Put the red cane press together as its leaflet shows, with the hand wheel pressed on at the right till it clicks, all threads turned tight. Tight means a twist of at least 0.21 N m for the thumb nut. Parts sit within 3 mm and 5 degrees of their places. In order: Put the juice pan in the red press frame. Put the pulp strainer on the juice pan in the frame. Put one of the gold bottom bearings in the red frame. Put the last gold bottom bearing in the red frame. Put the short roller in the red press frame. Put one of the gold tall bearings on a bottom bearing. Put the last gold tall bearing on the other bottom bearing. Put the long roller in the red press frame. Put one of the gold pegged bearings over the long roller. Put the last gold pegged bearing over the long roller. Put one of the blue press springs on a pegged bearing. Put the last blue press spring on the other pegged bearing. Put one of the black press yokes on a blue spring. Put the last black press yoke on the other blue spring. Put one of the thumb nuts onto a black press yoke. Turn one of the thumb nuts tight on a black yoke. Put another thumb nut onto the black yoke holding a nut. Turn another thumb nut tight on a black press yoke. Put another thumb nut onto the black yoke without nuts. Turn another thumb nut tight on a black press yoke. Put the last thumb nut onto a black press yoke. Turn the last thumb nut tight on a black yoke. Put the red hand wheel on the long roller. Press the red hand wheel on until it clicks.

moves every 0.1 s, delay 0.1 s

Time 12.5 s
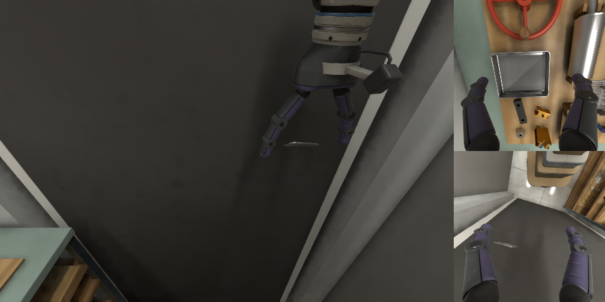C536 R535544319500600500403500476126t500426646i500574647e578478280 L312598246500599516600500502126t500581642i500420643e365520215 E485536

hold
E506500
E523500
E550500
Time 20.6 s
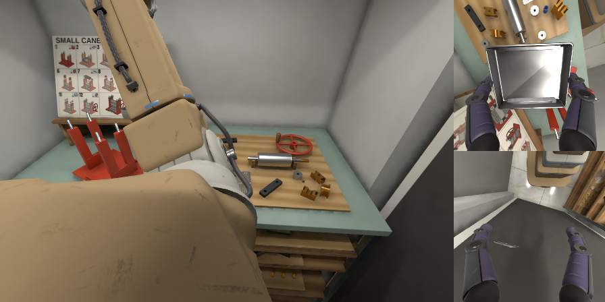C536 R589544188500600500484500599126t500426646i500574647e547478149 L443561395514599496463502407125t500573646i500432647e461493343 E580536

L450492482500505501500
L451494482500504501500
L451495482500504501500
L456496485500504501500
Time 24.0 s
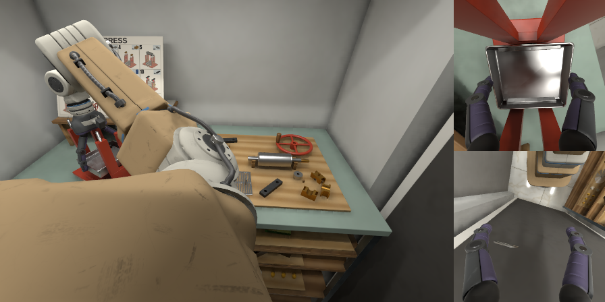C536 R589544188500600500484500599126t500426646i500574647e548478149 L403600381513599493449500414125t500574646i500432647e439517343 E580536

L500507499
hold
hold
hold
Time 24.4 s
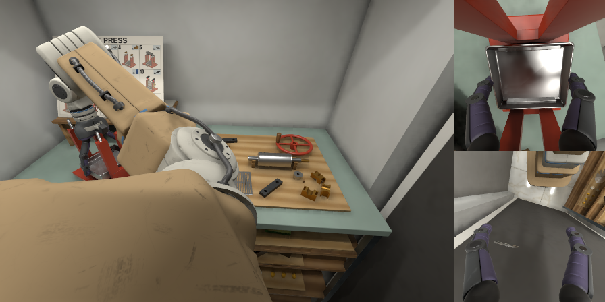C536 R589544188500600500484500599126t500426646i500574647e547478149 L403603381512599493449500414125t500574646i500432647e438519343 E580536

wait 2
L500499499500499500500
L500501500
L500502500
L500502499500500499500
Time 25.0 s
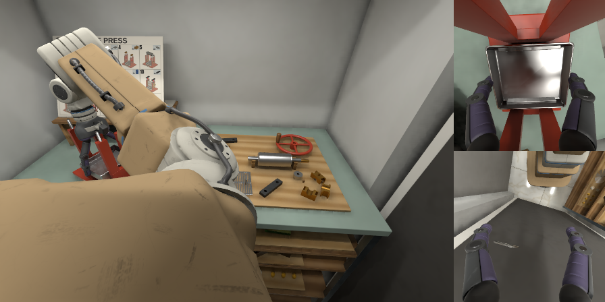C536 R589544188500600500484500599126t500426646i500574647e547478149 L403603381512599493450500413125t500574646i500432647e438520344 E580536

L500502499
L500502499t500477505i500542502
L500502499
L500503499
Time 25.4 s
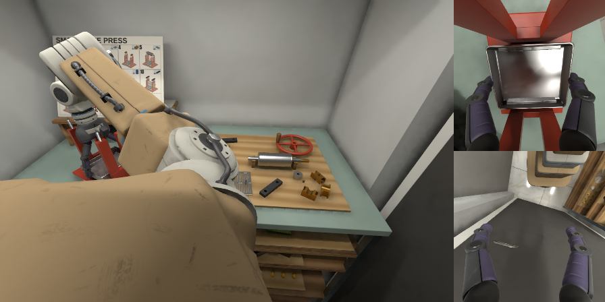C536 R589544188500600500484500599126t500426646i500574647e547478149 L403605381513599493450500413125t500574646i500432647e438521344 E580536

L500503499
L500503499
L500503499
L500502499
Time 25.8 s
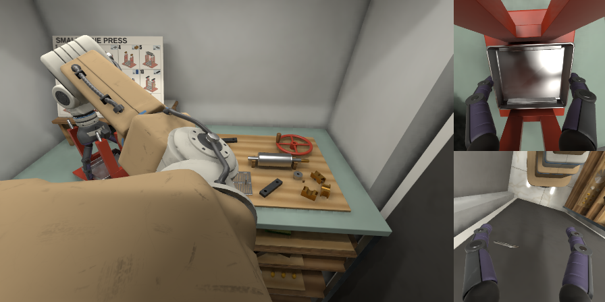C536 R589544188500600500484500599126t500426646i500574647e547478149 L403608381513599493450500413125t500575645i500433647e438523344 E580536

hold
L500499498
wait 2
L500500499t500482505i500530503
Lt500494502i500510502
Lt500501500i500499500
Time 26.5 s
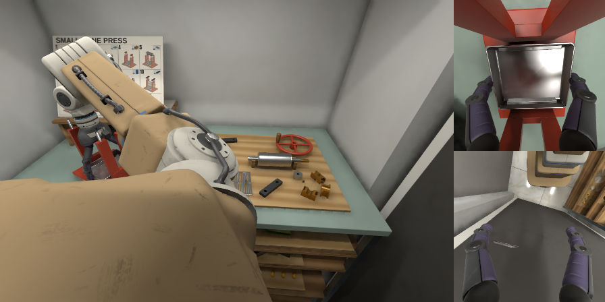C536 R589544188500600500484500599126t500426646i500574647e547478150 L403608382513599493450500413126t500575645i500432647e438523344 E580536

Lt500503499i500497500
Lt500505498i500496500
Lt500514492i500484493
Lt500512492
Lt500506496
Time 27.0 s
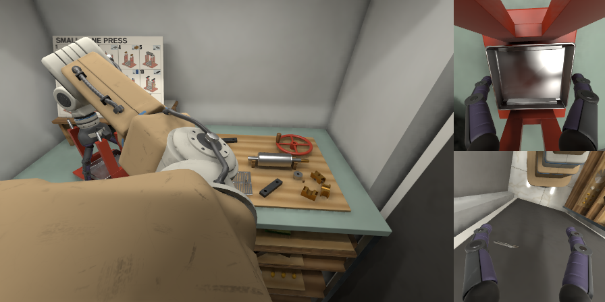C536 R589544188500600500484500599126t500426646i500574647e547478150 L403609382513599493450500413126t500581642i500426646e438524344 E580536

Lt500499500i500495497
hold
Lt500498501
hold
L500496499
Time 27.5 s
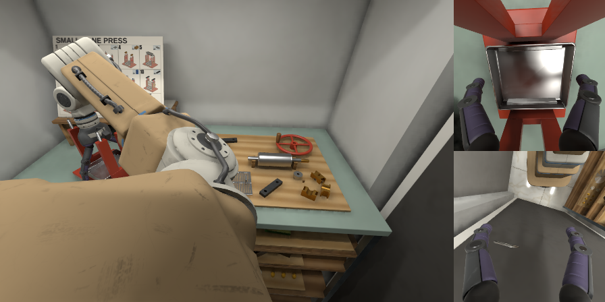C536 R589544188500600500484500599126t500426646i500574647e547478149 L403609382513599493450500413126t500587639i500414640e438523344 E580536

L500486499
L500474498
L500461498e507478497
L500452499e511475498
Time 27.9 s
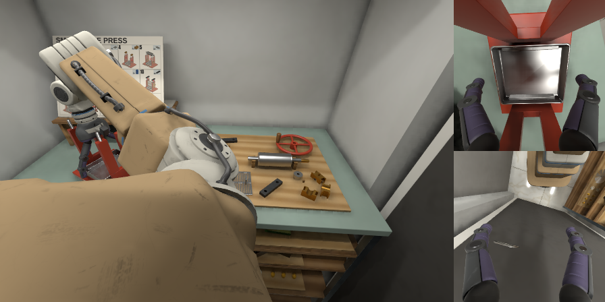C536 R589544188500600500484500599126t500426646i500574647e547478149 L403603381513599493450500413126t500586639i500414640e439520344 E580536

L500447498e512478500
L500446499e512483502
L500447499
L502449499t500494504i500508505
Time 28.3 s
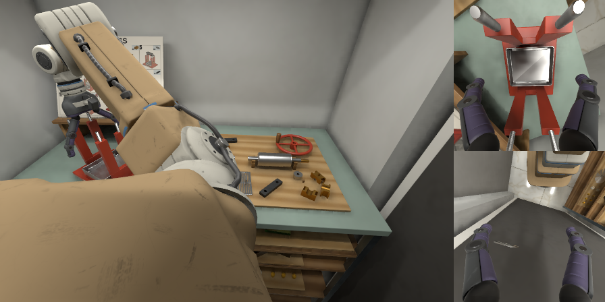C536 R589544188500600500484500599126t500426646i500574647e547478150 L403582382512599493450500413126t500586639i500414640e443510343 E580536

L511453502500502499500t500488507i500514507
L521460505500506499500i500514506
L535477508500509499500t500490504i500513504
L546491512500512499500t500493501i500511501
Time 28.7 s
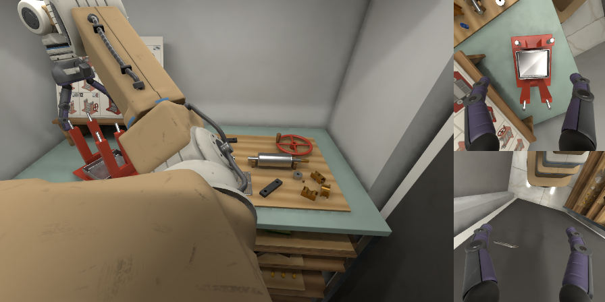C536 R589544188500600500484500599126t500426646i500574647e548478149 L408562383512599492447500415126t500577645i500425645e450503344 E580536

L550498513500514499500t500494500i500513500
L550500512500514499500t500496500i500511500
L550502509500513499500t500491500i500504500
L549504507500513499500t500490500i500503500
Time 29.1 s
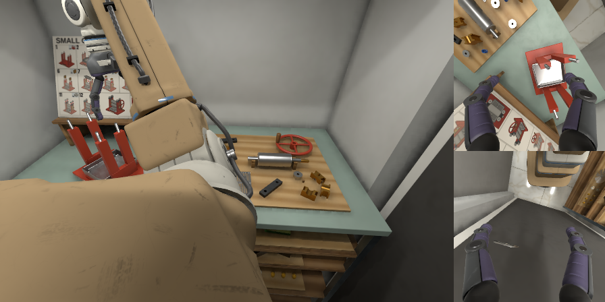C536 R589544188500600500484500599126t500426646i500574647e547478149 L429560389510599490431500428112t500568646i500440647e460493343 E580536

L550507503500514499500t500498501i500505501
L551511498500514499500t500495502i500518501e504493493
L548514493500513499500t500499500i500500499e493500495
L546516489500513499500t500497499i500496499e485505497
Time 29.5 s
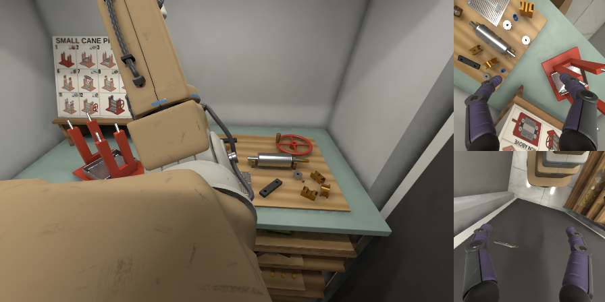C536 R589544188500600500484500599126t500426646i500574647e547478149 L451564390508599487418499443099t500562647i500446647e465488340 E580536

L545517486500514499500t500499498e483507497
L543519483500514499500t500499499
L543521480499514499500
L542522479499513499500e488515508
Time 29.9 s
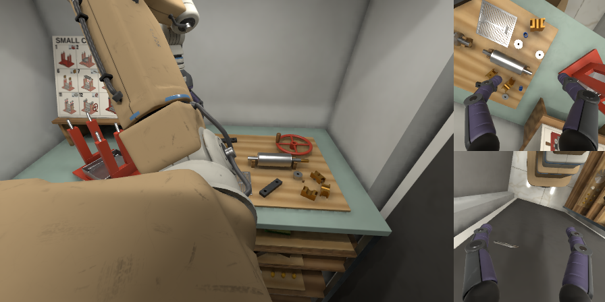C536 R589544188500600500484500599126t500426646i500574647e547478149 L471572385505599486408499461098t500558646i500443647e459490338 E580536

L540522480500513499500e490517513
L540522480500514499500
L541523478499514499500
L540522479499513499500
